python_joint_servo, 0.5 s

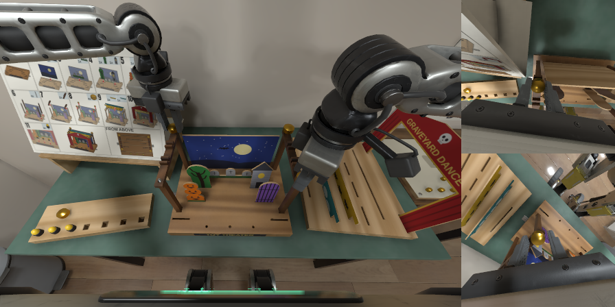R joints 90 49 -84 137 -86 94 -147, 290 -148 227, 0 0 -100, -81 58 0, 38. L joints 102 39 -103 103 -81 83 53, 440 150 224, 0 0 -100, -17 -99 0, 26. Torso joints 421. Base. Head 0 52. Camera 115 0 527, 61 0 -79, 0 -100 0
right.servo_j([1.567, 0.859, -1.475, 2.388, -1.500, 1.636, -2.562])
right.gripper.move(0.038)
left.servo_j([1.789, 0.678, -1.791, 1.789, -1.422, 1.455, 0.917])
left.gripper.move(0.026)
torso.move(0.421)
base.move(0.000, 0.000, 0.000)
head.move(0.001, 0.909)

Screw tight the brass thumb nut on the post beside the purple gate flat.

right.servo_j([1.555, 0.860, -1.483, 2.389, -1.519, 1.630, -2.498])
right.gripper.move(0.017)
left.servo_j([1.786, 0.679, -1.793, 1.789, -1.425, 1.452, 0.916])
left.gripper.move(0.001)
head.move(0.001, 0.908)
